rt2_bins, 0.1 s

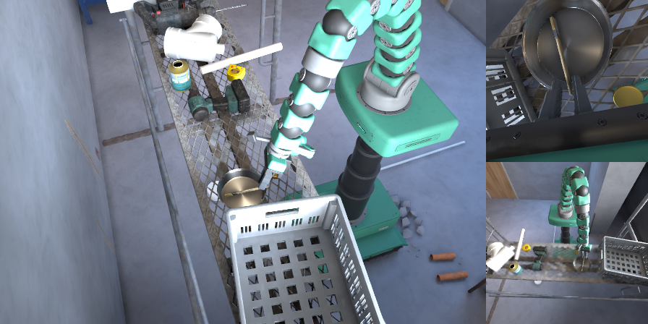R 541 189 65, 42 14 -90, -31 -90 -29, 17. Camera 786 790 1055, -17 -56 -81, -95 32 -2

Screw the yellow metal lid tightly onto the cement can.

0 128 128 128 128 128 128 216
